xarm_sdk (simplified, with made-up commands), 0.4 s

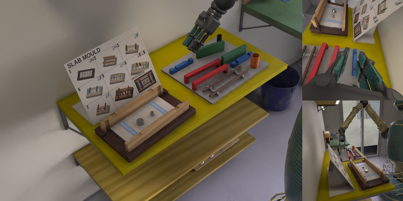R 756 -202 136, 26 65 -71, 93 -38 0, 27. Base. Camera -64 958 1141, 50 -54 -68, -77 -63 -7
arm.set_servo_cartesian([756.1, -201.7, 135.9, 179.9, -44.5, 68.0])
arm.set_gripper_position(207)
base.move(0.0, 0.0, 0.0)

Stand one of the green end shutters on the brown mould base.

arm.set_servo_cartesian([750.7, -292.8, 121.8, 180.1, -43.7, 64.1])
base.move(-0.1, 0.0, 0.0)
